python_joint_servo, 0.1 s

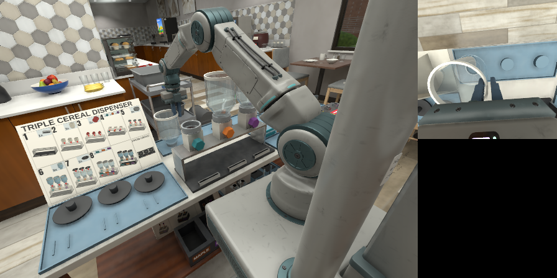R joints -12 49 -5 68 4 64 2, 693 100 154, 0 0 -100, 8 -100 0, 14. Torso joints 527. Base. Camera -144 337 502, 78 -37 -50, -46 -88 -7
arm.servo_j([-0.203, 0.854, -0.087, 1.180, 0.076, 1.110, 0.029])
arm.gripper.move(0.014)
torso.move(0.527)
base.move(0.000, 0.000, 0.000)

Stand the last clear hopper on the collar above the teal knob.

arm.servo_j([-0.203, 0.854, -0.087, 1.179, 0.076, 1.111, 0.030])
arm.gripper.move(0.000)
